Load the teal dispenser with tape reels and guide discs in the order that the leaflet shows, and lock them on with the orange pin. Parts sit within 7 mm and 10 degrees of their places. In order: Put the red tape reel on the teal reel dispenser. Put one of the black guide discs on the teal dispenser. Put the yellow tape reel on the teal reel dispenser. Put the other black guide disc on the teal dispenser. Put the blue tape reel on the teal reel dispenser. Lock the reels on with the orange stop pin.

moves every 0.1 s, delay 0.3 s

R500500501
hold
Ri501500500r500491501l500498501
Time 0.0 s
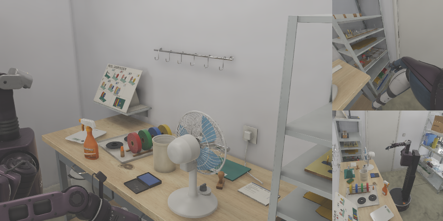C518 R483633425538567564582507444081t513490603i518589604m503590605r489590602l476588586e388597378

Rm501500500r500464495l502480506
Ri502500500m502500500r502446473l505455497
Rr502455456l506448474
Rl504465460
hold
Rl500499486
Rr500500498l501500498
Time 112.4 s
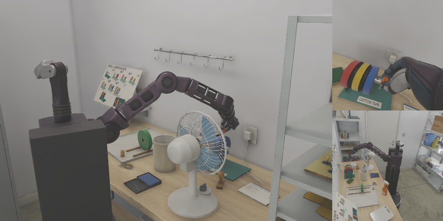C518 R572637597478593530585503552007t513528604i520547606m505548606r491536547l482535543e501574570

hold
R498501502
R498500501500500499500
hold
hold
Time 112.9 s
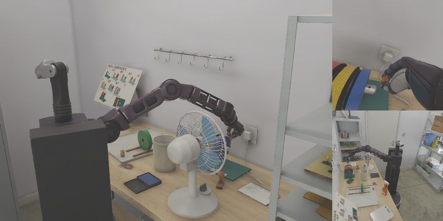C518 R578646604486595529590500543007t513527604i520547606m505547606r491536547l482535543e503580574

hold
hold
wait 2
R498499501
hold
hold
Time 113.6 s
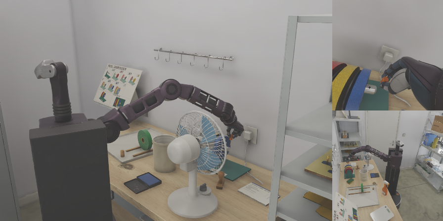C518 R578646605486595529590500543007t513527604i520547606m505547606r491536547l482535543e502580574

hold
R493500505499500499500t500512497i498492497
R487502511499500498500
R485502514498500498500
R486502512
R491502508499500499500
R496504503
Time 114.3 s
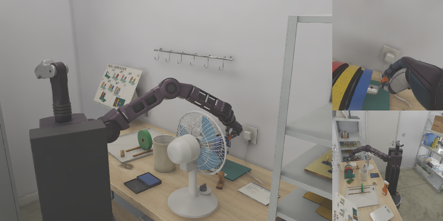C518 R576647607488595528590499543008t513527604i519547606m505547606r491536547l482535543e500577576

R499506500
R499508500
R498505500
R498502500
hold
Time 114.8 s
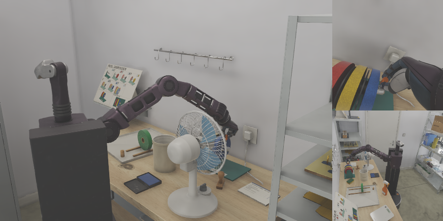C518 R573649610489596527590498543008t513527605i519547606m505547606r491536547l482535543e500577577

hold
R498505500
R498511500
R498516500
R499514500
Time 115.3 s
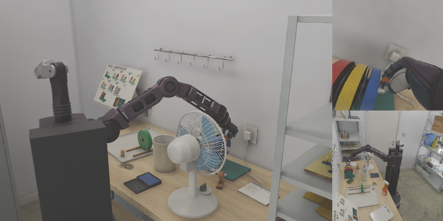C518 R573651610489596527590498543008t513527605i519547606m505547606r491536547l482535543e500577576

R498509500
hold
R498500500
hold
hold
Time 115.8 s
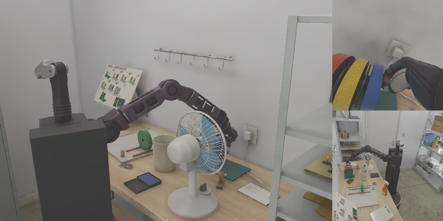C518 R573656610489596527590498543008t513527605i519547605m505547606r491536547l482535543e502580576

R498500500t500507498i500497499m500497498
R499501500t499500500i500499500m500499500
R499502500t500498500i500502500m500502500
Rt500496500i500504500m500504500
R498501500t500490499i500512499m500513499r500500501l500500501
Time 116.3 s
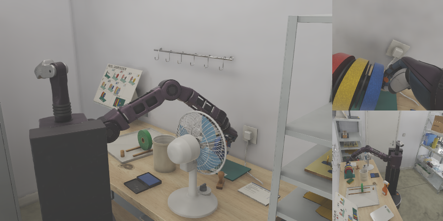C518 R573656610489596527590498543009t513526605i520547606m505548606r491536547l482535543e502580576

R498499500i500512499r501498503l501498502
R499490497t500496500i500509500m500508500r500499505l501498504
R501476494i500503500m500502500r500499503l500499503
R500461495t500502500l500500502
R499450498r500500502l500501503
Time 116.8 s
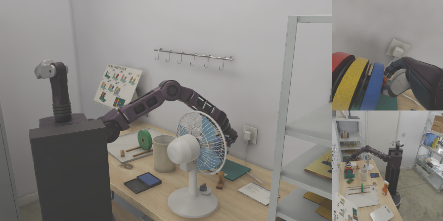C518 R573656610489596527590499543030t512517604i520559605m505560605r492534550l482533545e502580576

R497444502t500501500
R497443504
R497453505r500500502l500500501
R497466504
R497482502r500500502
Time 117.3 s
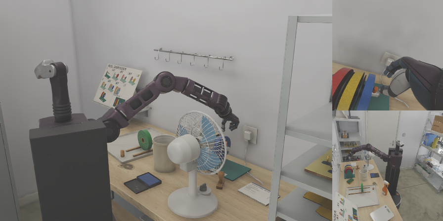C518 R574633609489596527590498543028t512519604i520560605m505560605r492534553l482534549e495571578

R498492501
hold
hold
hold
hold
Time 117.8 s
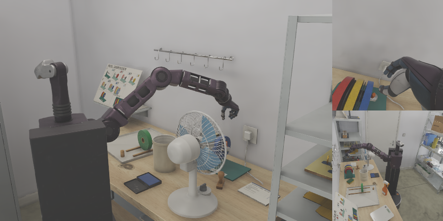C518 R573623610489596527590499543028t512519604i520560605m505560605r492534555l482534549e493568579

hold
hold
hold
hold
hold
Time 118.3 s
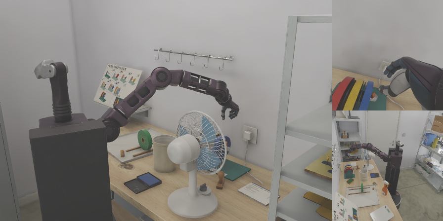C518 R573624610489596527590498543028t512519604i520560605m505560605r492534555l482534549e493568579

hold
hold
hold
hold
hold
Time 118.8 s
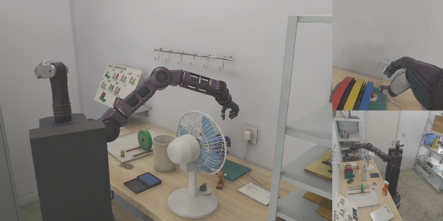C518 R573624610489596527590498543028t512519604i520560605m505560605r492534555l482534549e493568579

done
